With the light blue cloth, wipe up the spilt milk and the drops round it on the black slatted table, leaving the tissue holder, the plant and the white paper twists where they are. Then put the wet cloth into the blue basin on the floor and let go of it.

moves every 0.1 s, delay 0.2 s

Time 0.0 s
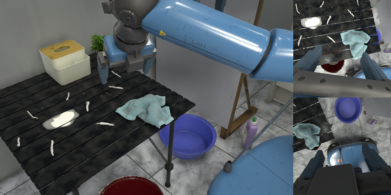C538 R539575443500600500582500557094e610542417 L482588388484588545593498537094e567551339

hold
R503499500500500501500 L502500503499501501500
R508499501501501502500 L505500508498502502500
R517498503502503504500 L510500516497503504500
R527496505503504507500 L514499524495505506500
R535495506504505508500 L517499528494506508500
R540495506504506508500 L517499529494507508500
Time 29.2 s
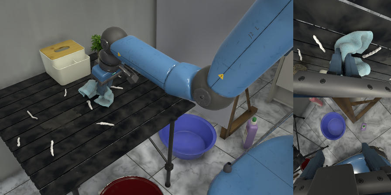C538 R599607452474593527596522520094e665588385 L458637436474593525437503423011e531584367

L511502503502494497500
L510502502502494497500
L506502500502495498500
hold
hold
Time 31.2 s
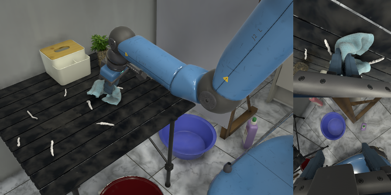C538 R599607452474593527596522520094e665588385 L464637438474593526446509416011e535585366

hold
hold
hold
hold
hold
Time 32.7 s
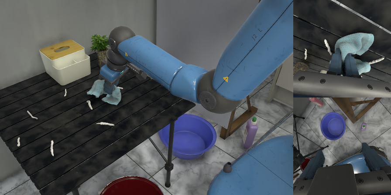C538 R599607452474593527596522520094e665588385 L464637438474593526446509416011e535585366

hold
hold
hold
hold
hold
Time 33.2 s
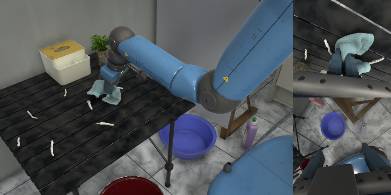C538 R599607452474593527596522520094e665588385 L464637438474593526446509416011e535585366

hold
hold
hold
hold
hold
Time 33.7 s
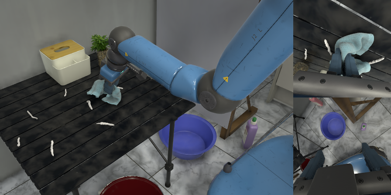C538 R599607452474593527596522520094e665588385 L464637438474593526446509416011e535585366

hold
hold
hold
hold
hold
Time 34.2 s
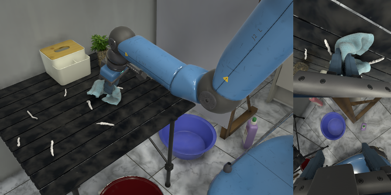C538 R599607452474593527596522520094e665588385 L464637438474593526446509416011e535585366

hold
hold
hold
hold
L500495499500497498500
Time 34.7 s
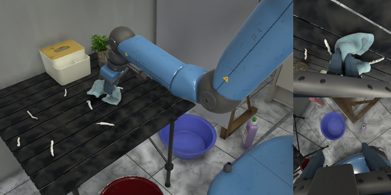C538 R599607452474593527596522520094e665588385 L464637438474593526446509416011e535585366

L499487498502493497500
L497473497504487496500
L497461497506481495500
L500458502508474493500
L505463508510469491500
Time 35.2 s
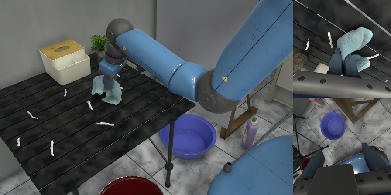C538 R599607452474593527596522520094e665588385 L463626437475593527463516409011e534585366

L510476515512467489500
L514488519513465488500
L517496522514464488500
L517498524515463488500
L518499524515464487500
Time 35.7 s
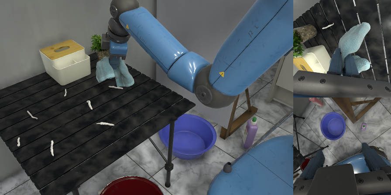C538 R599607452474593527596522520094e665588385 L469615445475592532528538412011e534584369

L518500524514464486500
L519502523514464485500
L519503524514464485500
L519504523514465484500
L518504523514466484500
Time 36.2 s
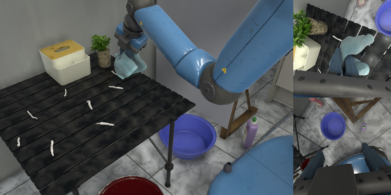C538 R599607452474593527596522520094e665588385 L479616458475589538583540462011e538584372

L514507520514467484500
L509511516513469485500
L501521511509476489500
L493530507505484494500
L488531503504489496500
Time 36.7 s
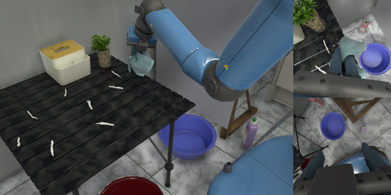C538 R599607452474593527596522520094e665588385 L485622468474586544596517522010e539583374

L486529500504492497500
L488524500502495498500
L492518501
L493510504
L493504508
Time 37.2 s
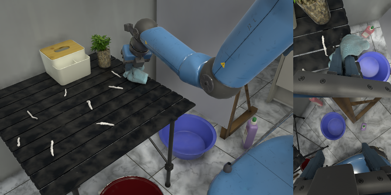C538 R599607452474593527596522520094e665588385 L479636469473585544593511535010e537582376

L493501511
L493501511
L493501512
L494501512
L495501511
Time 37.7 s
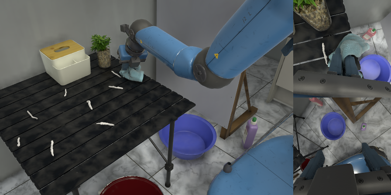C538 R599607452474593527596522520094e665588385 L475637475473585544593512535010e533578382

L496500510
L497501510
L498501509
L499501505
L500501502
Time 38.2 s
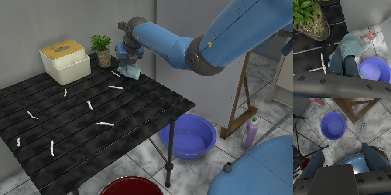C538 R599607452474593527596522520094e665588385 L473637480473585544593512534010e530574387

hold
hold
hold
hold
hold
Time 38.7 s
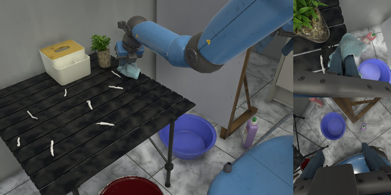C538 R599607452474593527596522520094e665588385 L473637481473585544593512534010e530573388

hold
hold
hold
hold
L500500500
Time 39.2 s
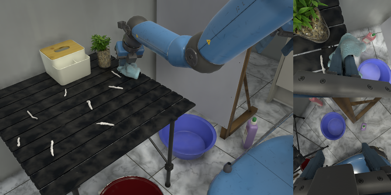C538 R599607452474593527596522520094e665588385 L473637481473585544593512534010e530573388

L502495500500500500500
L504487500500501501500
L509474500499502501500
L516464500498504502500
L529469500497507503500
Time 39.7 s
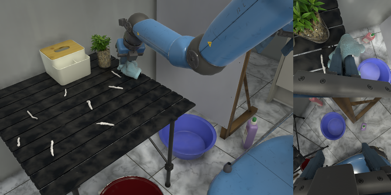C538 R599607452474593527596522520094e665588385 L475631481473585544594513533010e532575386

L541481500496510503500
L549492502495511504500
L552499503495511504500
L554503503495512504500
L553504502495512504500
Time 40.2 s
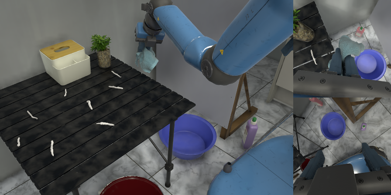C538 R599607452474593527596522520094e665588385 L497622482474587542597521515010e542580383

L553507500495512504500
L552512498494513504500
L549519495494512504500
L546526493494512504500
L541532490494512504500
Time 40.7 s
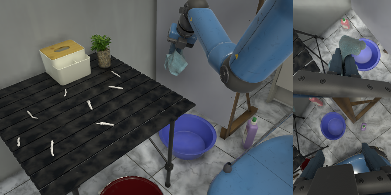C538 R599607452474593527596522520094e665588385 L526628481476589539595529490010e552583380

L536536489494512504500
L530541489495511504500
L524544492496509503500
L516547494498505502500
L510547497
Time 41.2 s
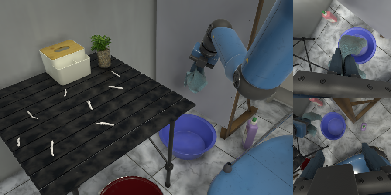C538 R599607452474593527596522520094e665588385 L544649476477591534589534469010e558585377

L505545499
L502541500
L501530500
L500519499
L500509499
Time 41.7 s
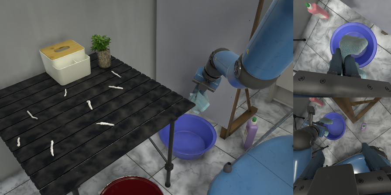C538 R599607452474593527596522520094e665588385 L547672475477591534588535467010e559581385

hold
hold
hold
hold
hold
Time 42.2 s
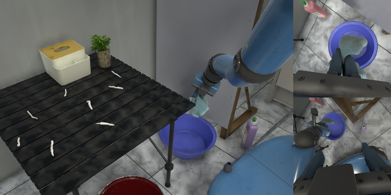C538 R599607452474593527596522520094e665588385 L547674475477591534588535467010e559580386

hold
hold
hold
hold
hold
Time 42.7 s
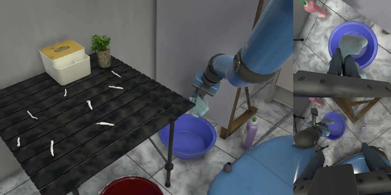C538 R599607452474593527596522520094e665588385 L547674475477591534588535467010e559580386

L500499500499501500500
hold
hold
L500500500
hold
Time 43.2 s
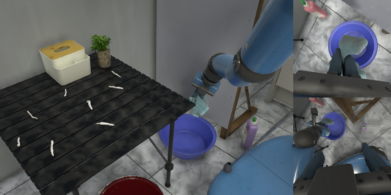C538 R599607452474593527596522520094e665588385 L547674475477591534588534467010e559580386

hold
hold
R500502500 L500502500
R500506500e500506500 L500506500e500506499
R500511500e500512501 L500511500e500513498
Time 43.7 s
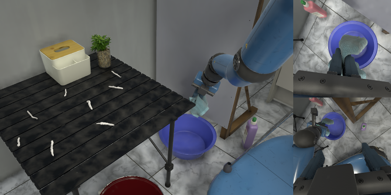C538 R599608452474593527596522520094e665588385 L547675475477591533588534467010e559579387

R500515500e500518501 L500516500e500519498
R500519500e500520500 L500519500e500520499
R500524500e502520499 L500523500e500519502
R500526500e503519498 L500526500e500517506
R500523500e502520499 L500523500e500518503
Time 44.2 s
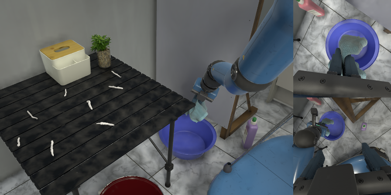C538 R599618452474593527596522520094e665597384 L547684475477591534588534467010e559588387

R500520500e500520500 L500520500e500520500
R500519500e500520500 L501520500e500520499
R500520500e500520500 L500520500e500520500
R500519500e500520501 L500519500e500521499
R500520500e500520500 L500520500e500520500
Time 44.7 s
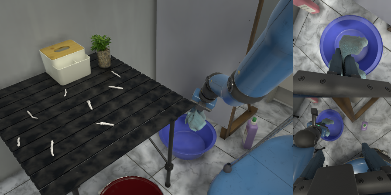C538 R599630452474593527596522520094e666608384 L547697475477591534588534467010e559599388

R500519500e500520501 L500519500e500521499
R500520500e500520500 L500519501e500521500
R500519500e500521501 L500519500e500521499
R500520500e500520500 L500520500e500521499
R500520500e500520500 L500520500e500521499
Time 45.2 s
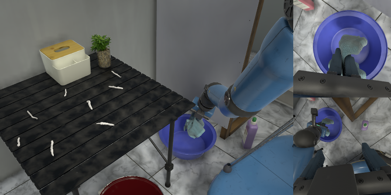C538 R599641452474593527596522520094e666619384 L547708475477591534588534467010e559610388

R500520500e500521500 L500520500e500521499
R500520500e501520500 L500521500e500521500
R500521500e501520500 L500521500e500520500
R500520500e501520500 L500520501e500521500
R500519500e500521501 L501519500e500522499
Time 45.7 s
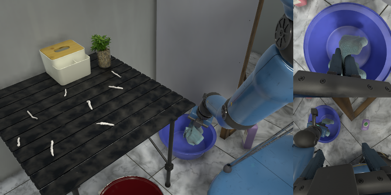C538 R599652452474593527596522520094e666631384 L547719475477591534588534467010e559622388

R500520500e500521501 L501520500e500521499
R500519500e500521501 L500519500e500522497
R500515500e498522502 L500515500e500525494
R500509500e498516502 L500510500e500518494
R500504500 Le500508498
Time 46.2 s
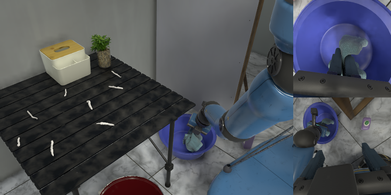C538 R599663452473593527596522520094e665642385 L547729475477591533588534467010e559634387

hold
hold
hold
hold
hold
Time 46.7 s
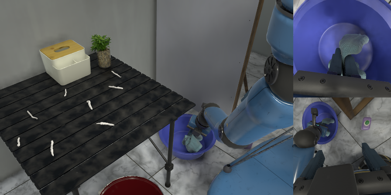C538 R599663452474593527596522520094e665644385 L547730475477591534588534467010e559636386

hold
L500500500500500500537
hold
hold
hold
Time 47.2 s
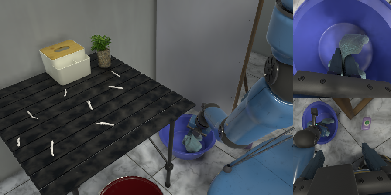C538 R599664452474593527596522520094e665644385 L547730475477591534588534467010e559636387

hold
hold
hold
hold
hold
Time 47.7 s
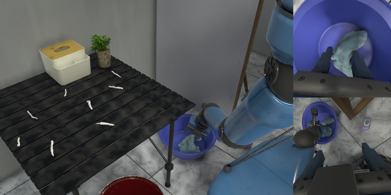C538 R599664452474593527596522520094e665644385 L547730475477591534588534467047e559636387

L500495500
L500488500500500500512
L500477499
L500466500500500500523
L500458500
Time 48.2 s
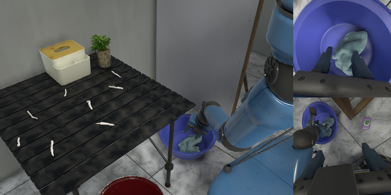C538 R599664452474593527596522520094e665644385 L547725475477591534588534467055e559638382

L500453500500500500512
L500451500
L500451500500500500509
L500455500
L500460500500500500503
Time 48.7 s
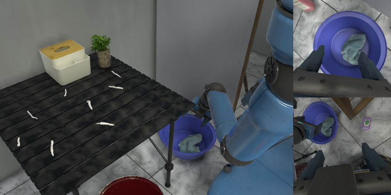C538 R599664452474593527596522520094e665644385 L547700475477591534588534467091e559642375

L500470500
L500481500
L500491501
hold
hold
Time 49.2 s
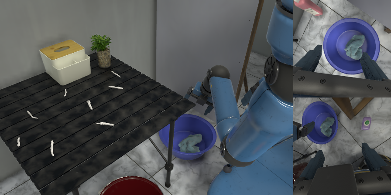C538 R599664452474593527596522520094e665644385 L547685475478591534588534467094e559641375

hold
hold
hold
hold
hold
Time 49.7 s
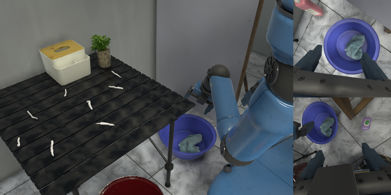C538 R599664452474593527596522520094e665644385 L547686475477591534588534467094e559641375

hold
hold
hold
hold
hold
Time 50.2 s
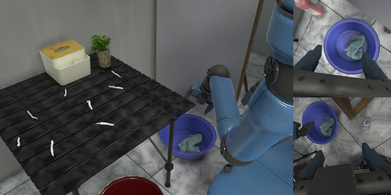C538 R599664452474593527596522520094e665644385 L547686475477591534588534467094e559641375

hold
hold
hold
hold
hold
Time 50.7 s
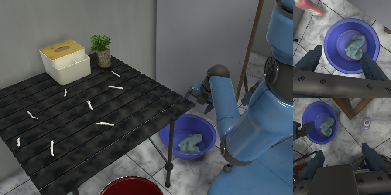C538 R599664452474593527596522520094e665644385 L547686475477591534588534467094e559641375

done
